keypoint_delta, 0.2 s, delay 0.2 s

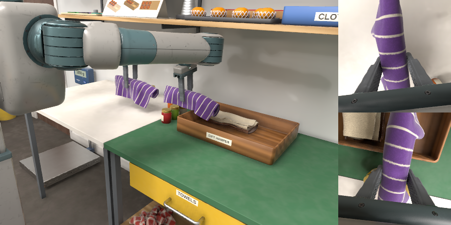R 95 387 1229, 8 99 11, -62 14 -77, 54. L -207 386 1426, -1 100 1, 63 0 78, 53. Base. Camera 529, 1 36 93, 100 -3 0

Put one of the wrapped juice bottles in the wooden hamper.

R497498503496502492506499504 L497499503496501492506501504 B500499500
